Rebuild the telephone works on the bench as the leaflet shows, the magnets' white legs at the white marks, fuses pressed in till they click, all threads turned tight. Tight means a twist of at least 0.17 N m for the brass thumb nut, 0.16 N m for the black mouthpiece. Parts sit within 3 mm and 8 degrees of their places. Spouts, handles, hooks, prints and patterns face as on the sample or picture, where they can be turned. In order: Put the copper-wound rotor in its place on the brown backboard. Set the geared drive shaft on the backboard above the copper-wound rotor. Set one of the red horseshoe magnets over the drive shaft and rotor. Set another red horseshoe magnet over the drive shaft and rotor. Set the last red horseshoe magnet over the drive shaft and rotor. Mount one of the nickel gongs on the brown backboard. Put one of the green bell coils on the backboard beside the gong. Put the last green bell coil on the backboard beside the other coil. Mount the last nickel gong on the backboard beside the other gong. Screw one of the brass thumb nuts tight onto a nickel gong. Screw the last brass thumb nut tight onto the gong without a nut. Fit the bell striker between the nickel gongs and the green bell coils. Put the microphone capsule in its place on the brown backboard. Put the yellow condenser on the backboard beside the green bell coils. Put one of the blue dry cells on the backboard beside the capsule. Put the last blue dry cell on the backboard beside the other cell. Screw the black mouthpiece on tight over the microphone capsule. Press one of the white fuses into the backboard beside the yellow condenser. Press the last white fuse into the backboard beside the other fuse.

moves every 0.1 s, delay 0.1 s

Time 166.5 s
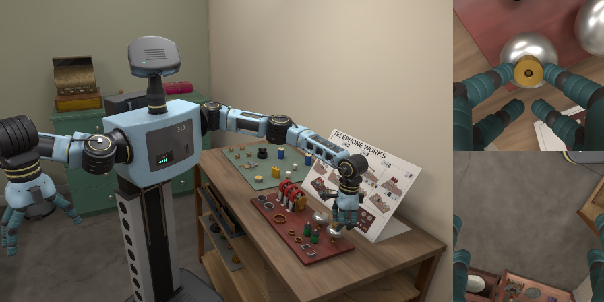C524 R400604387500600500568500574112t519434631i519566631m481566631r481434631e344570435 L596661461500600500510500600020t518518631i519482631m481488629r481511629e548597520

Lt500490497i500513496m500506498r500495498
Lr500495498
L499499500500507500500t500492497i500511496m500502499r500499499
L498499498500521500500t500494498i500509497m500497501r500503501
L497499495500539500500t500495499i500507498m500495502r500505502
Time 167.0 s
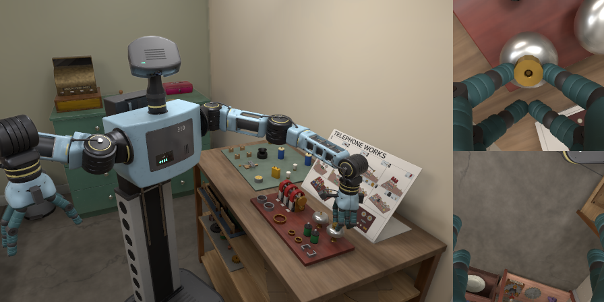C524 R400604387500600500568500574112t519434631i519566631m481566631r481434631e344570435 L596661461500600500514500599019t518517631i519482631m481492627r481508627e548597520

L495499493500555500500t500496499i500506498m500494502r500505502
L493499493500564500500
L491499494500569500500i500505498
L489499495500570500500
L488499498500571500500t500494498i500507498m500501500r500499500
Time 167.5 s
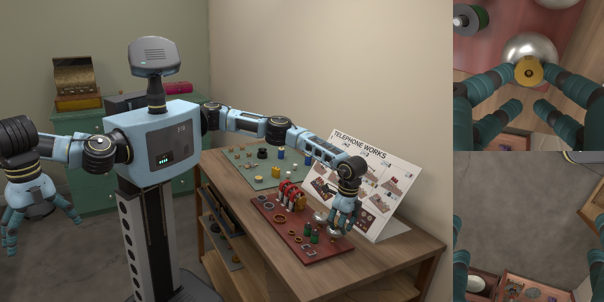C524 R400604387500600500568500574112t519434631i519566631m481566631r481434631e344570435 L594661458500600500585500552020t519518631i519482631m481487629r481512629e547597518

L488499500500570500500t500493497i500509497m500503499r500498499
L488499502500570500500t500492497i500510497m500504499r500497499
L489499505500570500500t500493498i500509497
L489499507500571501500t500492498i500511497m500503499r500497499
L491499509500571501500
